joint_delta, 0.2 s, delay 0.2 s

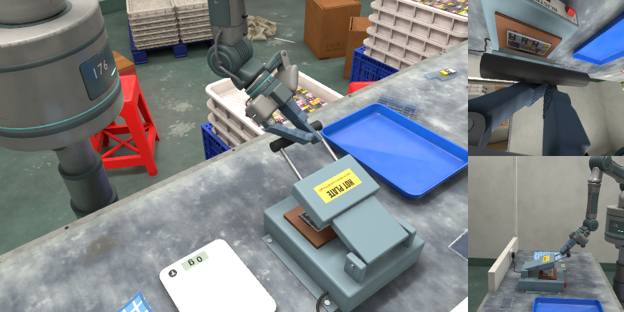R joints 1 67 111 18 -49 17, 658 -71 225, 73 -24 -64, 49 84 24, 0. Torso joints 428. Camera 663 -768 762, -19 74 -64, 98 20 -6

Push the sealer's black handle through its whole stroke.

R456634445551347488500
